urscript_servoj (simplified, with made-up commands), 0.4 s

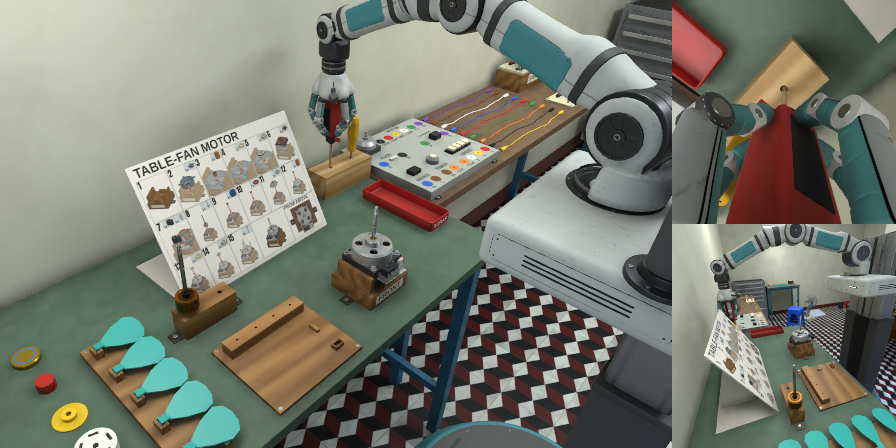R joints 10 66 48 0 66 1, 774 -123 189, -1 0 -100, 98 -18 0, 41, tips 0 -27 147, 25 -8 146, 15 22 146, -18 25 146, -27 -8 146. Torso joints 798. Base. Camera -83 823 761, 54 -62 -57, -73 -68 4
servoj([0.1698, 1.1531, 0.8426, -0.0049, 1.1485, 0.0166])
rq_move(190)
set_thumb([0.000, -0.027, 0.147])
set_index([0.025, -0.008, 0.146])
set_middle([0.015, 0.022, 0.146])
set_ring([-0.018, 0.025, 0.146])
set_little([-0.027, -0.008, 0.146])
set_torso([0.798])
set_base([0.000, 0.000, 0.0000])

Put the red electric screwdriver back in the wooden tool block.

servoj([0.1702, 1.2146, 0.8241, -0.0049, 1.1053, 0.0163])
rq_move(214)
set_thumb([0.000, 0.004, 0.127])
set_index([-0.013, 0.006, 0.116])
set_middle([-0.006, -0.012, 0.117])
set_ring([0.003, -0.009, 0.120])
set_little([0.013, -0.002, 0.118])
